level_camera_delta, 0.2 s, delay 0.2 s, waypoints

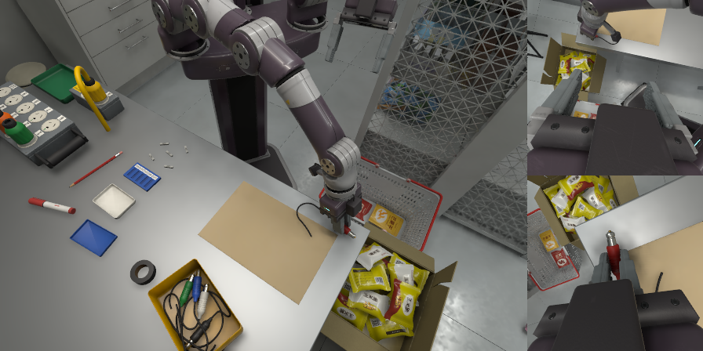R 189 668 306, 19 96 -22, -72 -1 -69, 17. L 188 375 555, -24 81 -53, -85 9 52, 94. Camera 693, -1 83 56, 100 1 0

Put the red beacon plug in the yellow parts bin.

R486470487501499500483 L500500500500500500500
